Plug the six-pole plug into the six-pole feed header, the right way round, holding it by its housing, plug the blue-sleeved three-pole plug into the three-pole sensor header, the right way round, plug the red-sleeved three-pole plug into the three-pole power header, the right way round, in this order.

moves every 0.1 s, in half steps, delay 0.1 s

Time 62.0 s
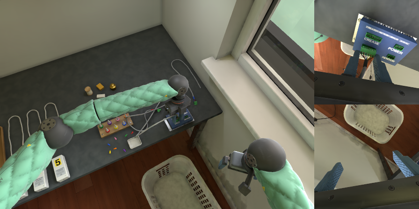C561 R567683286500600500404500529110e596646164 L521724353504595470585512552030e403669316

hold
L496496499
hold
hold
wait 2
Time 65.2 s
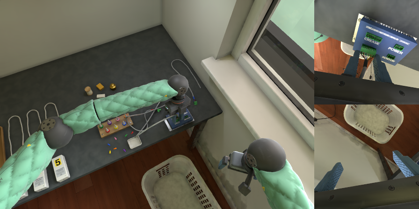C561 R567683286500600500404500529110e596646164 L521724353505595470585512552030e402669316

hold
hold
hold
hold
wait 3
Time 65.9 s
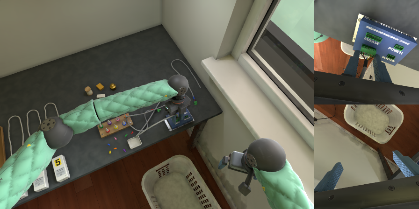C561 R567683286500600500404500529110e596646164 L521724353505595470585512552030e402669316

hold
hold
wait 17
L496496499506504496500
L496498499509508493500
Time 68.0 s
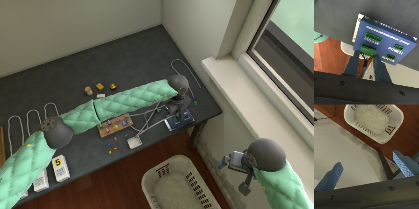C561 R567683286500600500404500529110e596646164 L521724353505595470585512551030e402669316

L496498499508508495500
hold
R498496499
L498500499
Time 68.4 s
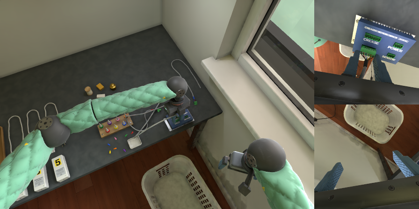C561 R567683285500600500404500529110e596646164 L521725353506596474587507548030e400669317

L496502499
L496502499
L496502499
L497504497
hold
